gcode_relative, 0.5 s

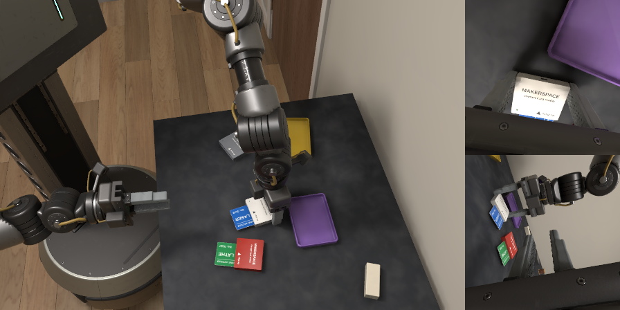R 470 -45 129, 75 66 0, 0 0 100, 22. L 625 129 13, 0 0 -100, 82 -57 0, 69. Camera 894 -315 955, -37 44 -82, 80 60 -4

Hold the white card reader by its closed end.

T1 G91 G1 X0.0 Y0.0 Z0.0 A0.0 B0.0 C0.0 S22.5
T2 G91 G1 X0.4 Y-0.1 Z0.0 A0.0 B0.0 C0.0 S79.5
